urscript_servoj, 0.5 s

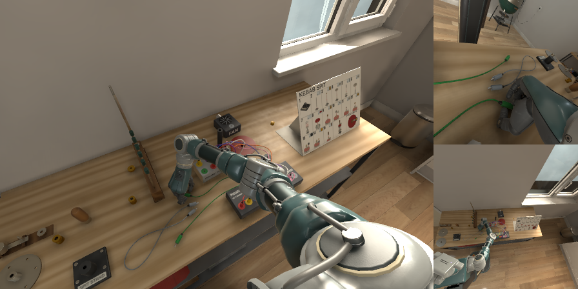R joints 43 21 -51 50 79 -92 -110, 496 -128 3, -8 -7 -99, -60 80 -1, 13, tips 17 28 106, 18 67 107, 6 44 73, -10 40 65, -21 39 59. Torso joints 781. Base. Camera 122 -43 740, 56 -33 -76, -51 -86 0
servoj([0.7548, 0.3710, -0.8850, 0.8711, 1.3765, -1.6116, -1.9135])
rq_move(222)
set_thumb([0.017, 0.028, 0.106])
set_index([0.018, 0.067, 0.107])
set_middle([0.006, 0.044, 0.073])
set_ring([-0.010, 0.040, 0.065])
set_little([-0.021, 0.039, 0.059])
set_torso([0.781])
set_base([0.000, 0.000, 0.0000])

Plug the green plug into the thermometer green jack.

servoj([0.6336, 0.4933, -0.7639, 1.1845, 1.4171, -1.5421, -1.3728])
rq_move(215)
set_thumb([0.017, 0.026, 0.106])
set_index([0.017, 0.068, 0.108])
set_middle([0.006, 0.044, 0.074])
set_ring([-0.010, 0.040, 0.066])
set_little([-0.021, 0.039, 0.060])
set_base([0.000, 0.000, 0.0001])
